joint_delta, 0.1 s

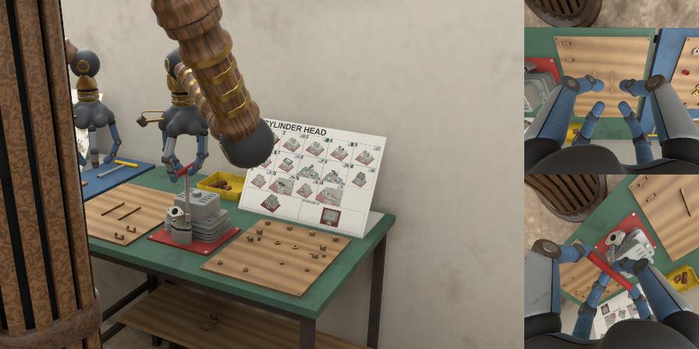R joints -3 28 -68 97 27 -106 52, 416 205 223, 0 0 -100, 91 41 0, 103, tips 0 -61 178, 14 0 178, 0 62 178, -13 0 178. L joints 102 83 -137 122 54 -56 9, 309 525 189, 0 0 -100, -91 42 0, 46, tips 0 33 179, 33 0 179, 0 -33 179, -33 0 179. Torso joints 662. Base. Camera -441 -1088 807, 61 70 -36, 75 -66 0

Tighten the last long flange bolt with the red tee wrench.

R525539442499547519278485t501530491i465500474m501459487r531500477 L500500500500500500500501t500500500i501500500m500500500r500500500 B500500500
